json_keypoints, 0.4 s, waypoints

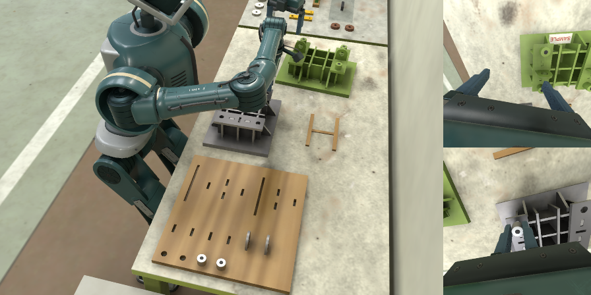R 362 147 970, 0 0 -100, 0 -100 0, 22. L 360 440 1019, -1 1 -100, 93 -36 -1, 110. Base. Camera 500 -1037 1875, -17 68 -71, 97 25 0
{"right": {"points": [361.2, 146.9, 1090.5, 361.9, 168.2, 970.5, 361.8, 125.8, 970.5]}, "left": {"points": [360.3, 438.8, 1139.4, 420.1, 416.2, 1018.8, 298.9, 463.2, 1020.0]}, "base": [0.0, 0.0, 0.000]}

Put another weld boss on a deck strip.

{"right": {"points": [360.2, 147.0, 1086.7, 360.9, 157.2, 966.8, 360.8, 136.8, 966.7]}, "left": {"points": [360.3, 438.7, 1139.6, 420.2, 416.0, 1019.0, 299.0, 463.0, 1020.1]}, "base": [-0.1, 0.0, 0.000]}
